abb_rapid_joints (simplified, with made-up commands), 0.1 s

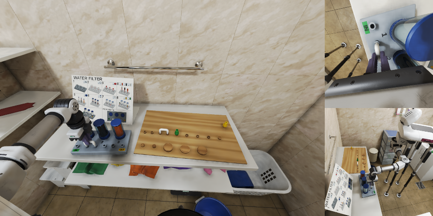R joints -108 95 93 86 85 87 91, 484 519 901, 0 0 -100, 93 36 0, 11. Torso joints 629. Base. Head 20 39. Camera 250 29 1432, 73 27 -63, 34 -94 0
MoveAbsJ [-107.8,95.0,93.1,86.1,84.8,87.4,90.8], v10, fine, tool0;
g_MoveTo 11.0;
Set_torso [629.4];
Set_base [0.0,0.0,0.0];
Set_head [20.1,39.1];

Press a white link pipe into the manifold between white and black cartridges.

MoveAbsJ [-107.8,94.9,93.1,86.2,84.8,87.3,90.8], v10, fine, tool0;
g_MoveTo 6.1;
Set_base [0.2,0.1,0.0];
